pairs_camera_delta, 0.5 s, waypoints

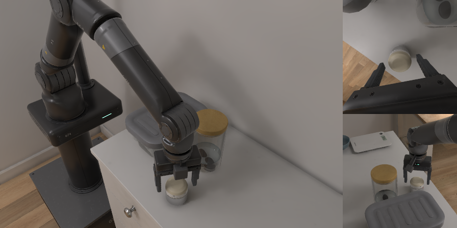R 14 189 719, -1 77 64, 98 -13 16, 87. Camera 664, 0 -77 -64

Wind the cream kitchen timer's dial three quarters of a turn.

position x=-5 y=-68 z=-49 rotation rx=-8.3 ry=+5.4 rz=-6.5 grip=+18
